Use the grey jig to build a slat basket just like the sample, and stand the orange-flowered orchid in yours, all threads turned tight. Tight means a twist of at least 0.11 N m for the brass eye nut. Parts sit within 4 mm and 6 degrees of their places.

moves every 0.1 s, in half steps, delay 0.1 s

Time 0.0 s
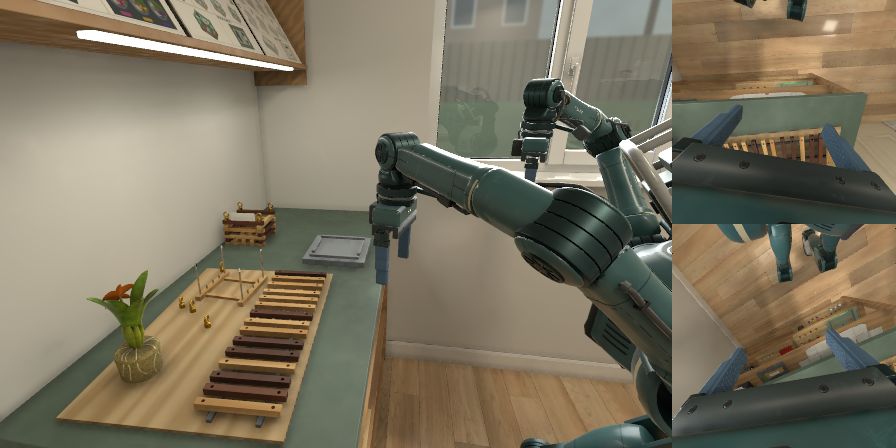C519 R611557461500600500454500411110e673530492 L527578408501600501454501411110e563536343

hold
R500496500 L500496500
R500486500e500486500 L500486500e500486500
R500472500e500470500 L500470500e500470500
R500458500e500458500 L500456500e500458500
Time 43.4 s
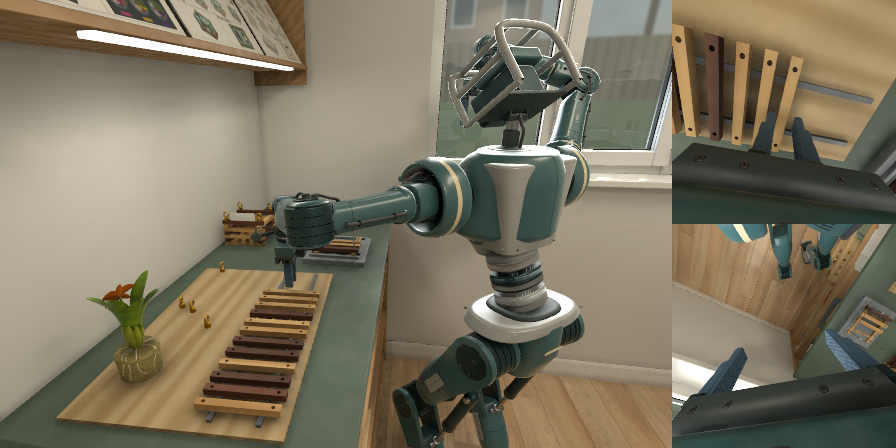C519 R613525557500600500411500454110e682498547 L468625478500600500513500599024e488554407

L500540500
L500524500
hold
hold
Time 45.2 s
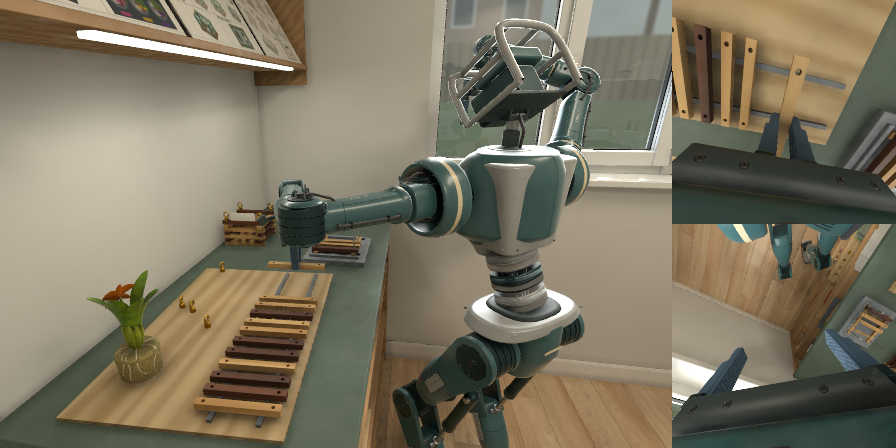C519 R613525557500600500411500454110e682498547 L474612491500600500514500599015e483555416

L537444594
L539452596500502500500
L539462600e469502608
L541476602500502500500e477498610
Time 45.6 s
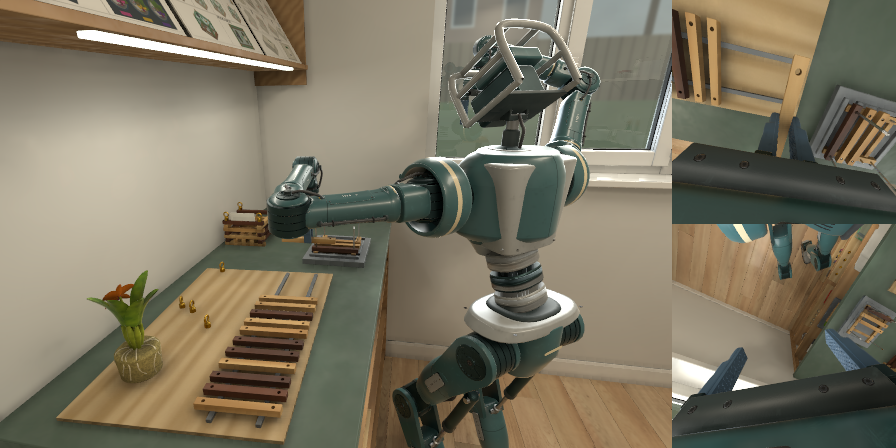C519 R613525557500600500411500454110e682498547 L482601511500600500515500599015e475557437

L541486604e487498612
L541496606500502500500e495500612
L543500608502502500500
L543500606502502500500
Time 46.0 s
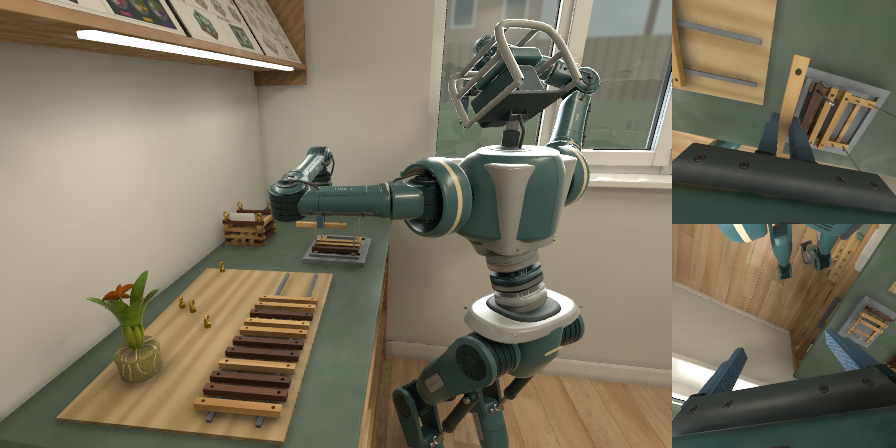C519 R613525557500600500411500454110e682498547 L490600533500600499516501599015e474557461

L543498606502502500500
L541500606502502502500
L541504604
L537520592500502500500
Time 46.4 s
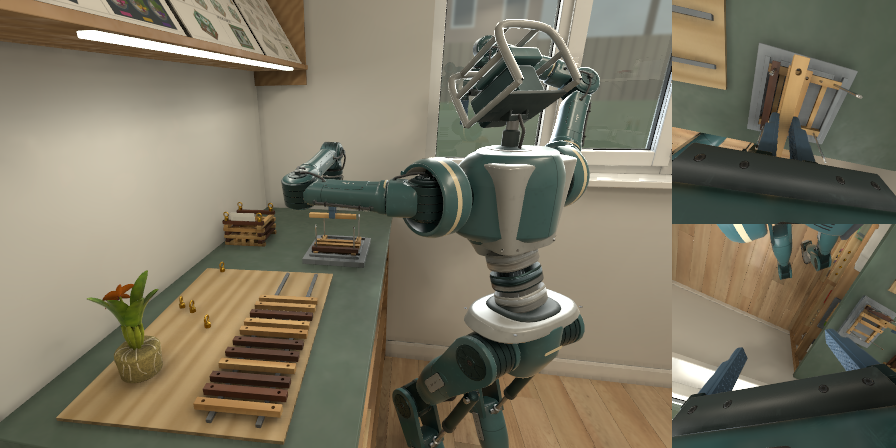C519 R613525557500600500411500454110e682498547 L499600555500600500517500599015e480557484

L531540576
L516572544502502500500
L504594516
L498588500
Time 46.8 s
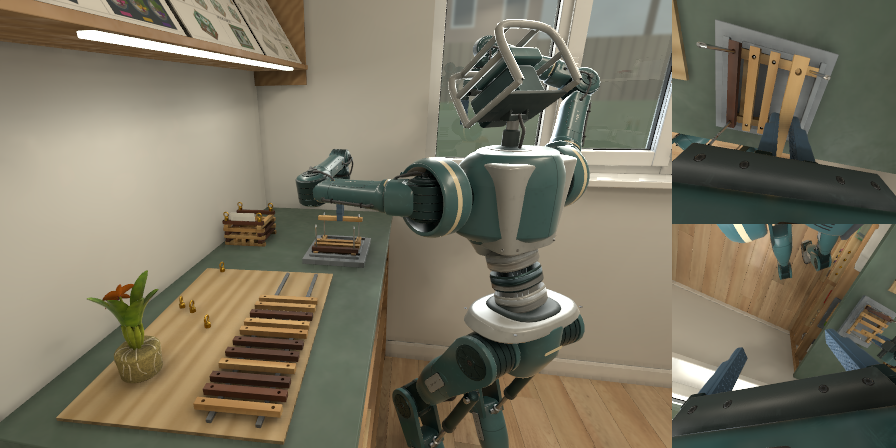C519 R613525557500600500411500454110e682498547 L503613566500600500518500598015e485562493

L498564498
L498534498
hold
hold
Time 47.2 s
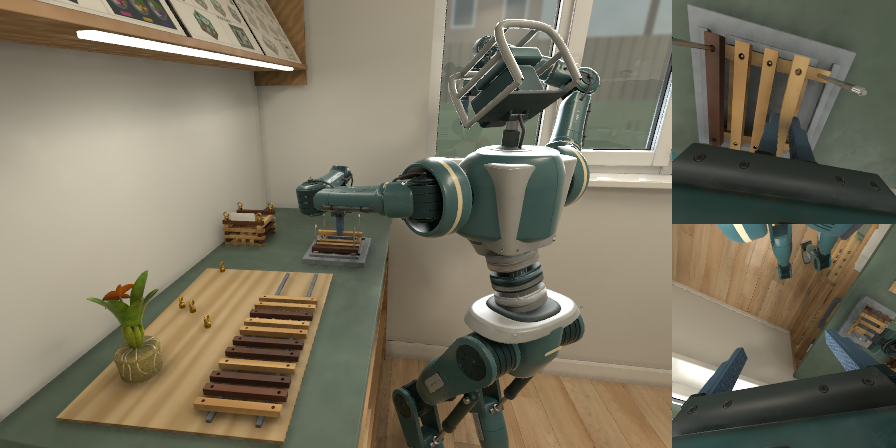C519 R613525557500600500411500454110e682498547 L503622565500600500518500598015e485566492

hold
L500502500
L500506500
L498510500
L498512500
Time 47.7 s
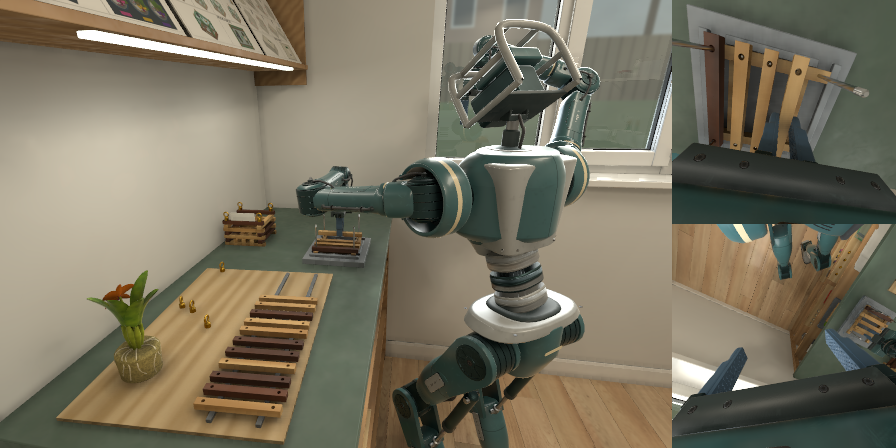C519 R613525557500600500411500454110e682498547 L503623565500600500518500598015e485567492

L500512500
L502512500
L500514500
L500516500
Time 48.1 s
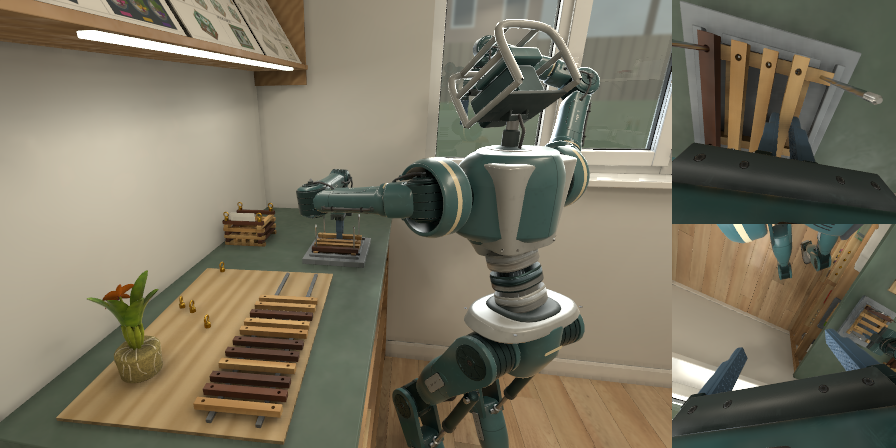C519 R613525557500600500411500454110e682498547 L503626565500600500518500598015e485568492

hold
hold
L500500500
hold
L500500500500500500510
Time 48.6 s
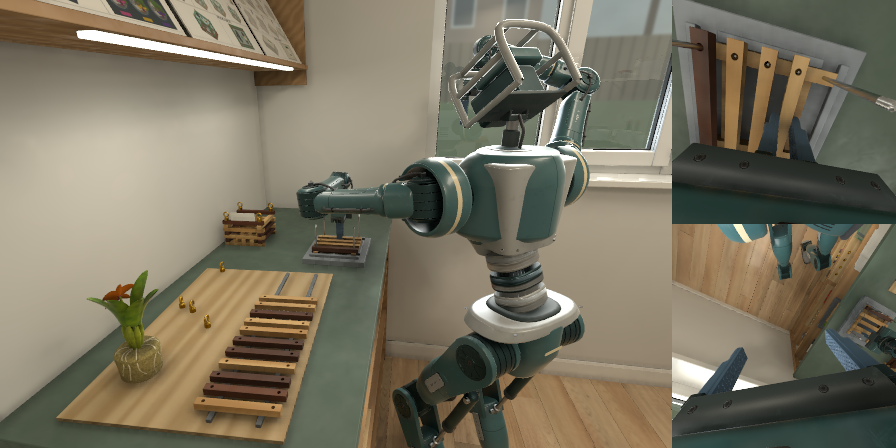C519 R613525557500600500411500454110e682498547 L503627565500600500518500598015e485568492

L500500500500500500509
hold
hold
L500496500
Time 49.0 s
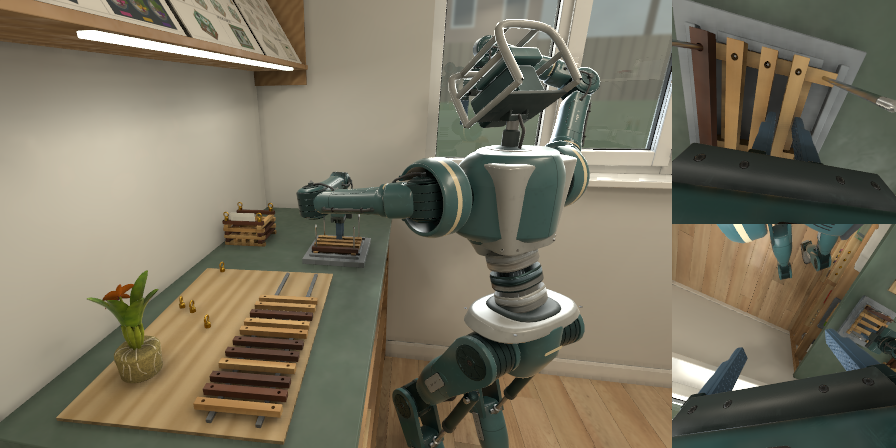C519 R613525557500600500411500454110e682498547 L503627565500600500518500598024e485568492

L500480500
L500456500
L500424500
L498404498
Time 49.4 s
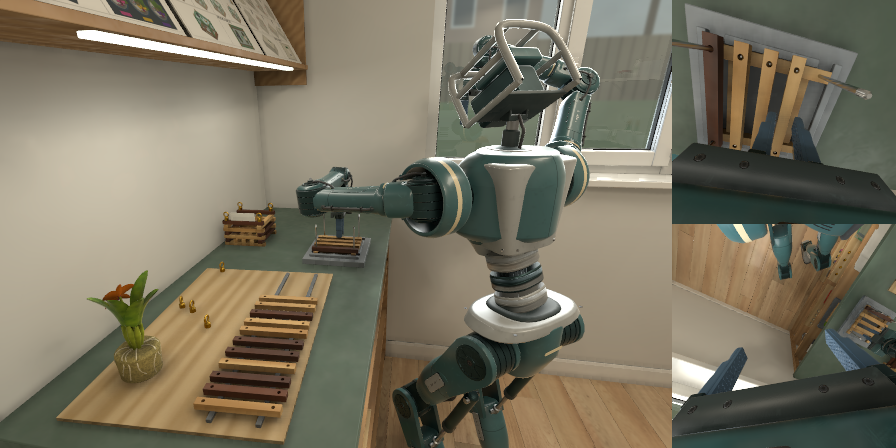C519 R613525557500600500411500454110e682498547 L503619565500600500518500598024e485565492

L494402482
L488416462
L478450432
L469484408
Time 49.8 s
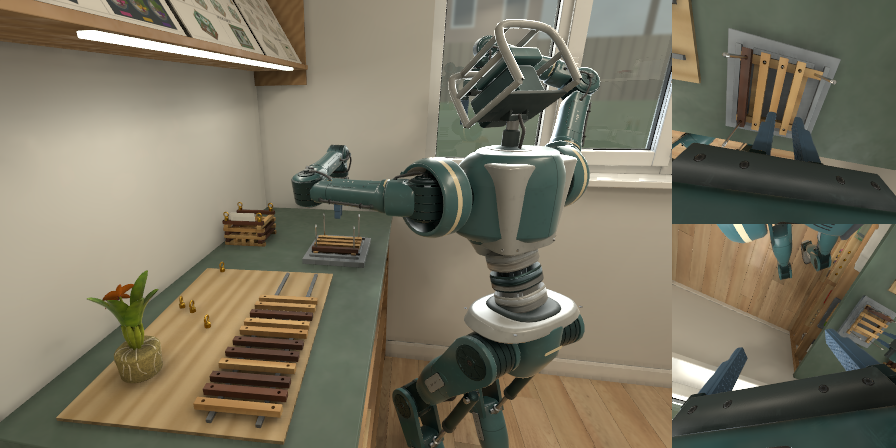C519 R613525557500600500411500454110e682498547 L500602558500600501519500598024e481558486

L463500394498498500500
L463502392e469498394
L465502392e477496390
L465504392500498498500e485496386
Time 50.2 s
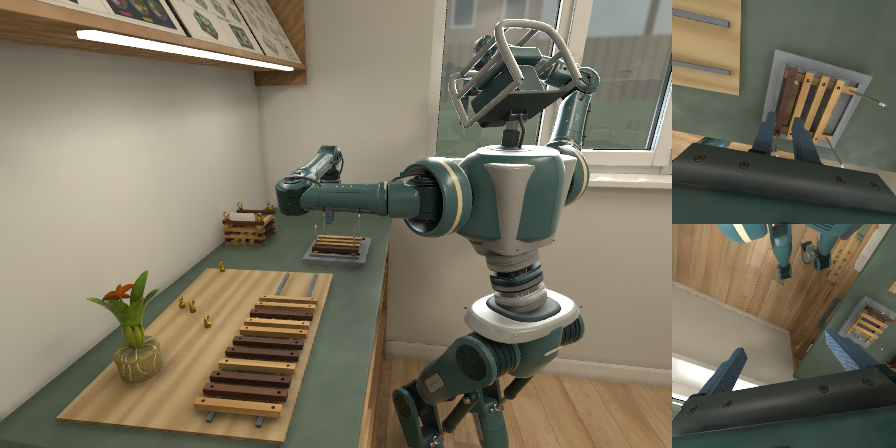C519 R613525557500600500411500454110e682498547 L493601536500600500518500598024e474558464

L463504392
L463506394498498500500
L463506394
L465508394498498500500
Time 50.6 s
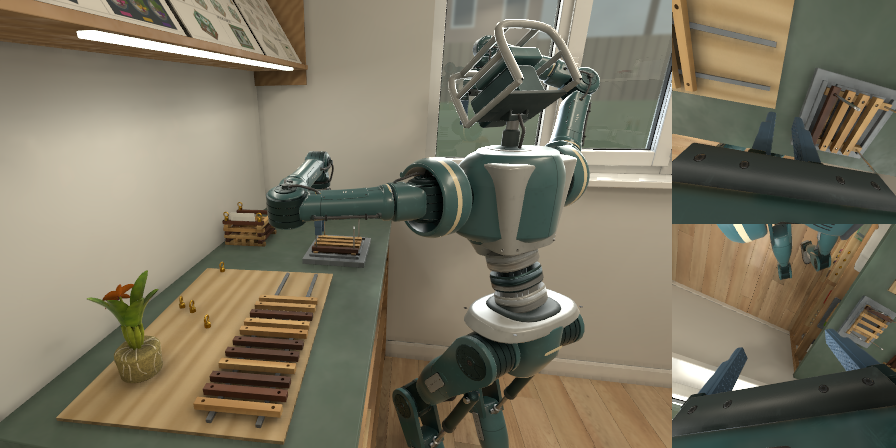C519 R613525557500600500411500454110e682498547 L485602513500600500516500599024e474557439

L463510394
L463510394
L463510394500498500500
L465510392
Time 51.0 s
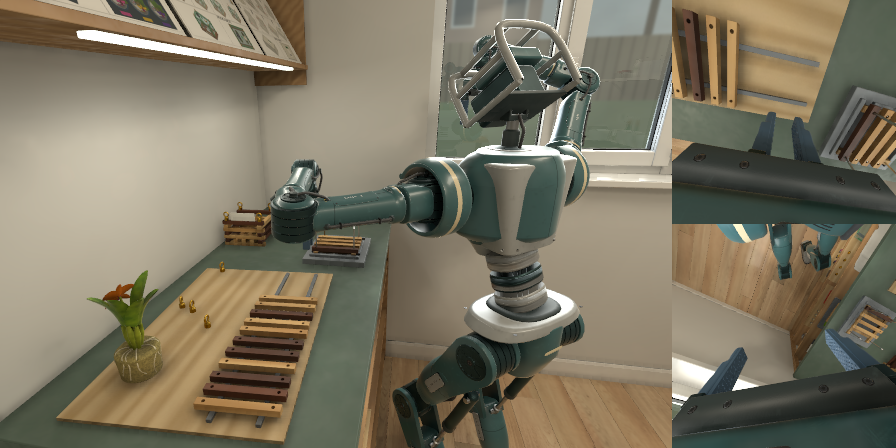C519 R613525557500600500411500454110e682498547 L478604491500600500515500599024e483555416

L465512394
L465514394e563494420
L465522396498498498500
L465534400
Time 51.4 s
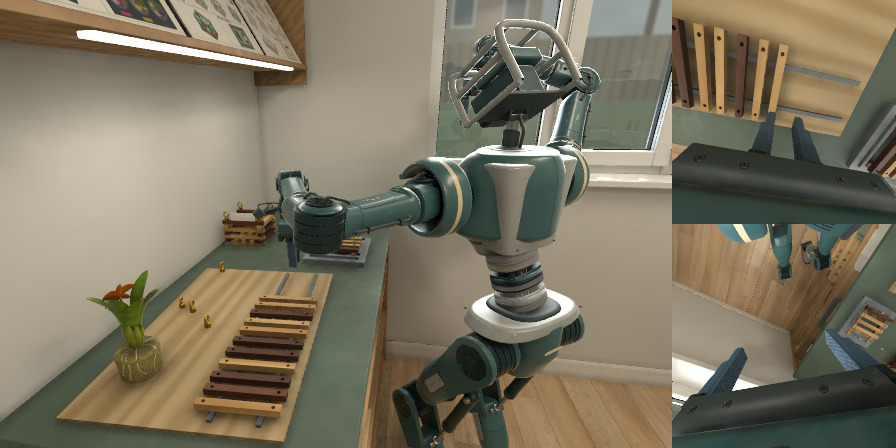C519 R613525557500600500411500454110e682498547 L470607468500600500514500599024e496553398

L469552410
L473564424500498502500
L484562450e524502482
L490550474
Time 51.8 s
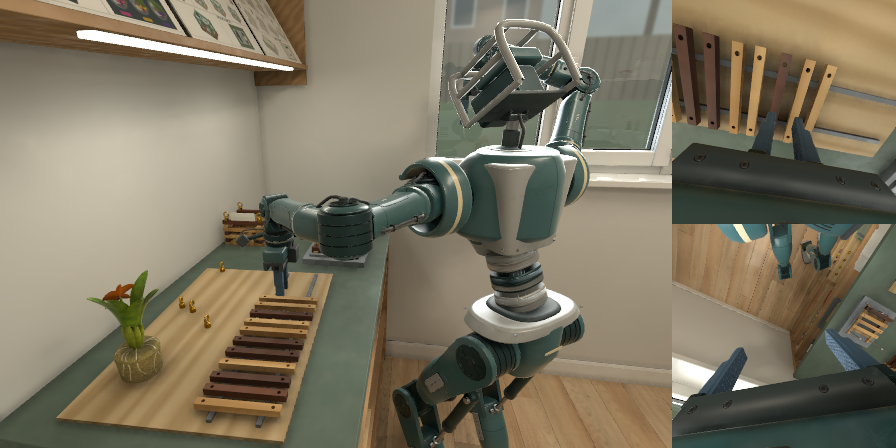C519 R613525557500600500411500454110e682498547 L465619452500600500513500599024e505551390

L496528492500500500500
L500510498
hold
hold
L500518502
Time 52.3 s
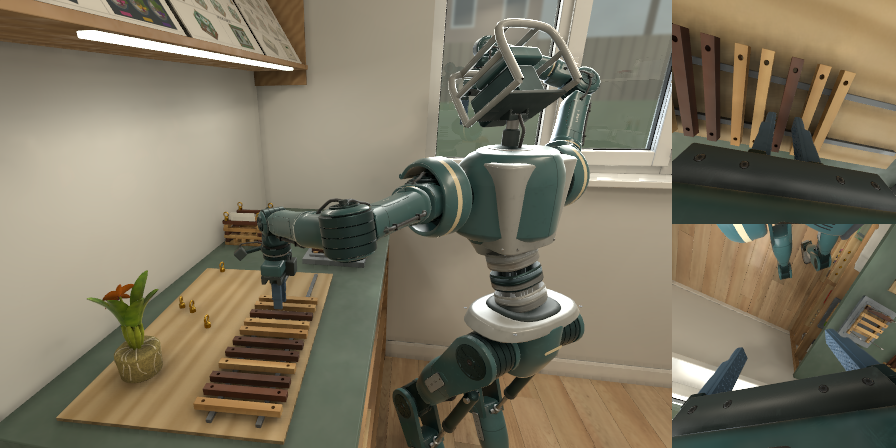C519 R613525557500600500411500454110e682498547 L465623451500600500513500599024e505552390

L500536502
L500544500
L500538500
L500522500
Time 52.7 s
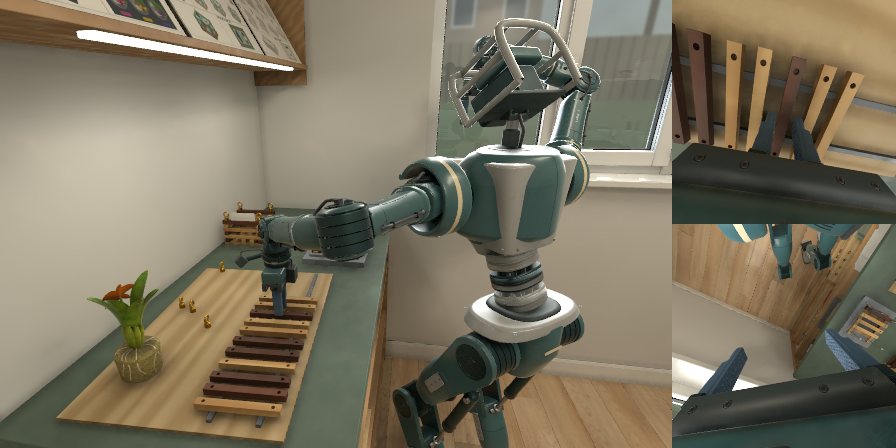C519 R613525557500600500411500454110e682498547 L465630451500600500513500599024e503552392

L500508500
hold
L500500500500500500476
hold
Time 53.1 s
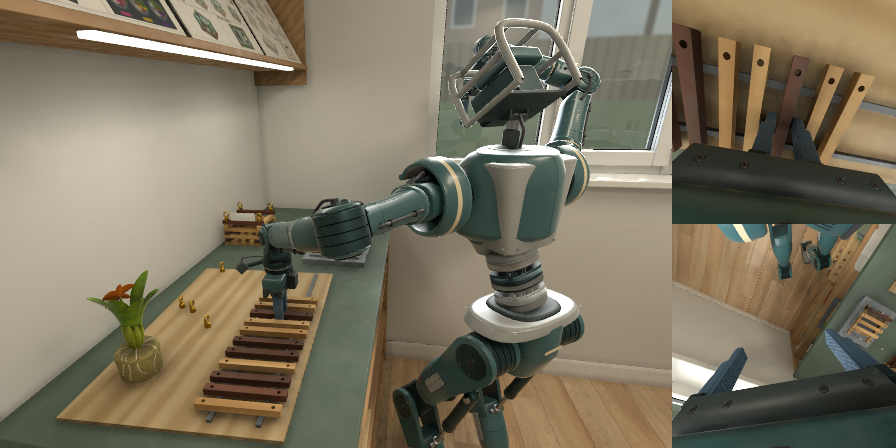C519 R613525557500600500411500454110e682498547 L465632451500600500513500599024e503552392

hold
hold
L500496500
L500480500
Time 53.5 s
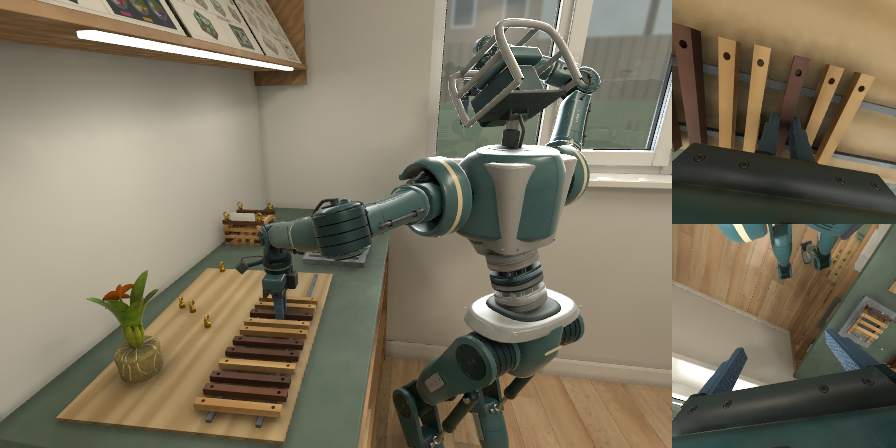C519 R613525557500600500411500454110e682498547 L465632451500600500513500599015e503551392

L502460504
L508440522e504504496
L516430546e486508512
L524438572e464510530
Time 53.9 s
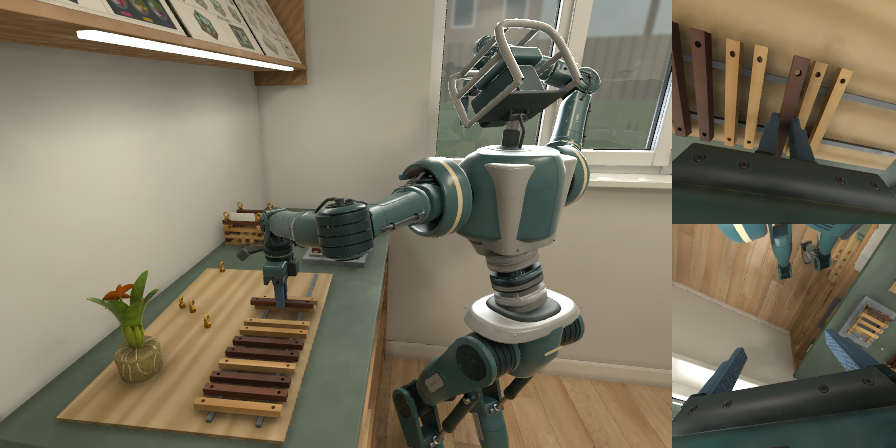C519 R613525557500600500411500454110e682498547 L466620456500600500513500599015e503552392

L531454590500502500500e448512546
L531464596500502500500
L531464596
L533464598500502500500
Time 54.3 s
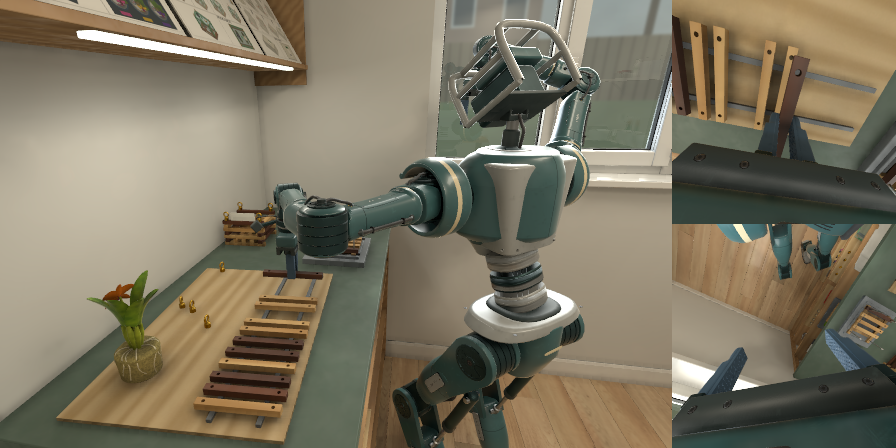C519 R613525557500600500411500454110e682498547 L473612475500600500514500599015e492554403

L533464598
L533464596
L533466598
L533470598500502500500
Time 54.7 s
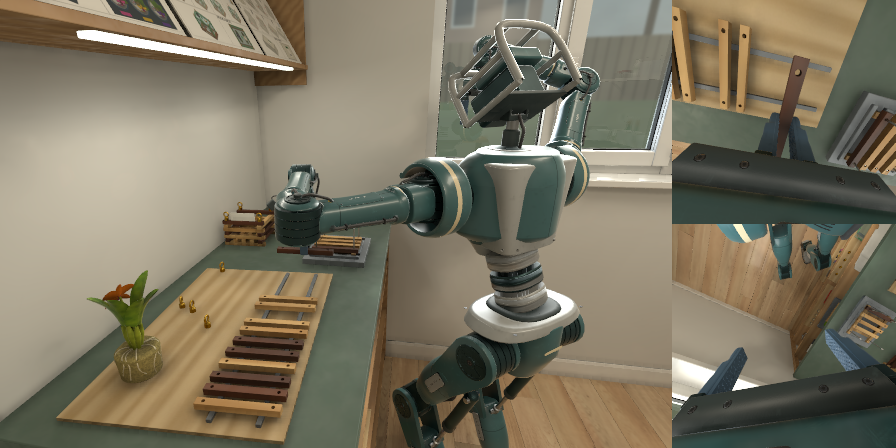C519 R613525557500600500411500454110e682498547 L480604496500600500515500599015e480556421

L533476600
L533482602502502500500
L533490602
L533496602e489498608
